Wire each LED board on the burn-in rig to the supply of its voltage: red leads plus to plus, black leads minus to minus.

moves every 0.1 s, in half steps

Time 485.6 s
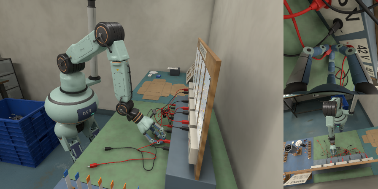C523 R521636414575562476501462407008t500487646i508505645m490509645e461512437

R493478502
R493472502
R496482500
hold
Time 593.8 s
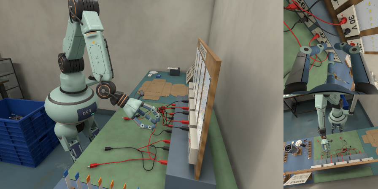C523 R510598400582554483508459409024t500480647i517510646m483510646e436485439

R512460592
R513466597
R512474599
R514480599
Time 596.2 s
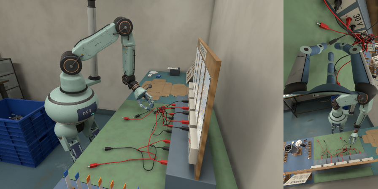C523 R510629489561560449466462414024t500480647i518510646m483510646e468504509

R515504482498506499500t500498499i501501500m499501500
R530508466496510499500t500498499
R529518468t500499500
R521526478
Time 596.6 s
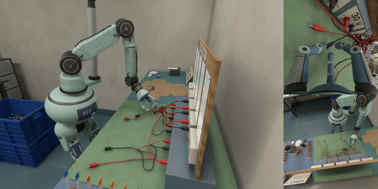C523 R515631484559559445462460416027t500478646i518511646m482511646e470507506

R517526483
R516520487
R511512489
R507506492
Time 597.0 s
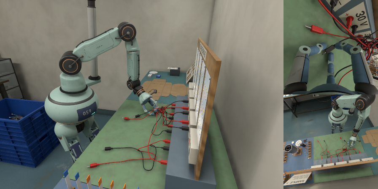C523 R518635481559559445462460416027t500479647i519511646m482511646e473512504

hold
R503502499
Rt500505500i496498500m504497500
hold
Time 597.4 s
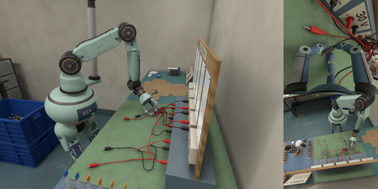C523 R519635480559559445462460416025t500480646i518511646m482511646e474512503

hold
Rt500505500i501500500m504497500
Rt500505500i501500500m504498500
Rt500501500m502499500
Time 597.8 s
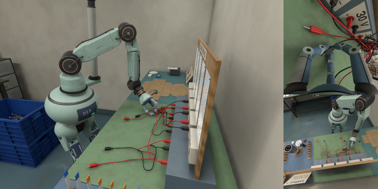C523 R519636480559559445462460416018t500485647i516510646m486508647e474512503

Rt500503498i494497498m505497497
Rt500506496i489494495m510493493
Rt500510494i485492492m514491491
R500502500t500506497i491495496m509494495
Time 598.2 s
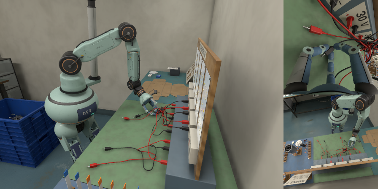C523 R519636480559559445462460416015t500486646i515509646m487508646e474512503

R500504500m508495496
R500506500
hold
R500504500
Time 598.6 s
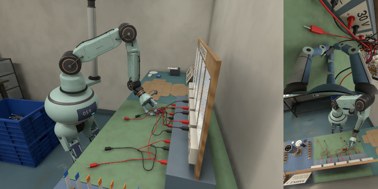C523 R519636480559559445462460416014t500487645i515509647m488508646e474513503

Rt500506497i489493494m509493495
Rt500507497i487492493m510492494
R498502499t500508496i486492492m511491493
R497496501
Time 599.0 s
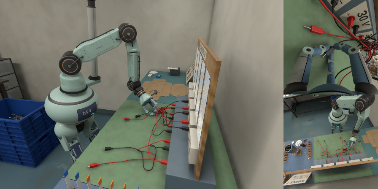C523 R519636480559559445462461416014t500487645i515509647m488508646e474513503

R497488503
R496478505t500506498i488493494m509492495
R494472504t500505498i491495495m507494496
R497480503
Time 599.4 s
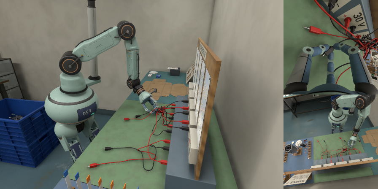C523 R518633481559559446463460416014t500486646i515508646m487507646e472509503

hold
hold
hold
hold
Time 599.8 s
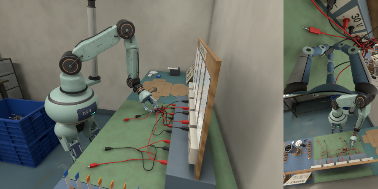C523 R518631481559559445462460416014t500486646i514508646m487507646e472508503

hold
hold
hold
hold
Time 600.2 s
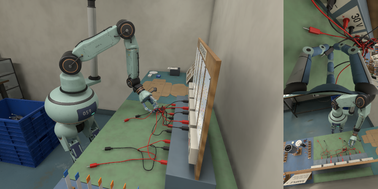C523 R518631481559559445462460416014t500486646i514508646m487507646e472508503

hold
R497492497504492508500t500510495i486492491m513491492
R491482495507484515500t500516492i479488486m520488487
R488476491511482517500t500517490i478487484m522487485
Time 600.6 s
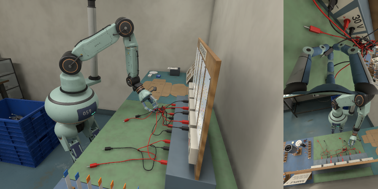C523 R517630481559564450470461413011t500487646i511506644m488507645e470504500

R486474491511482517500i482490488
R486472491509482516500t500519489i485491489m520482484
R485468488509480516500t500514492i488494492m516487488
R484466485507480515500t500515491i486494491m517488487
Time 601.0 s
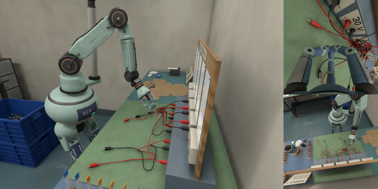C523 R514624479556574464487464407000t500491643i505500640m495504642e462492491

R484466485508482514500t500498503i505506507m496501504
R491480490505490508500i505505507
R497494497501496503500i504505506
Rt500505497i495498497m507495496
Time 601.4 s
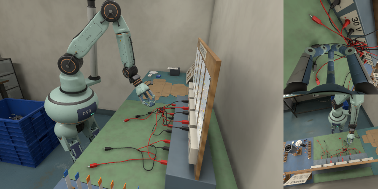C523 R511619477554579471498467406004t500489646i509505646m492505646e457486486

Rt500500501i500500501m499500501
Rt500504498i495497497m504497497
R495504502499502497500t500504498i494497497m505497497
R484516515495506490500t500500499i498499498m501499498
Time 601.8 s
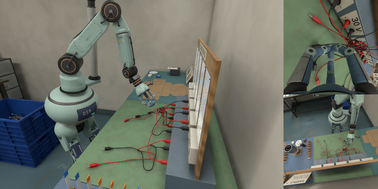C523 R511620477555578470497466406000t500492645i507504645m494504645e457486486

R472526530494512483500t500493501i506504501m494504501
R460536543493514480500t500490502i510506502m490506502
R456540543491514479500t500491501
R463534535491512479500
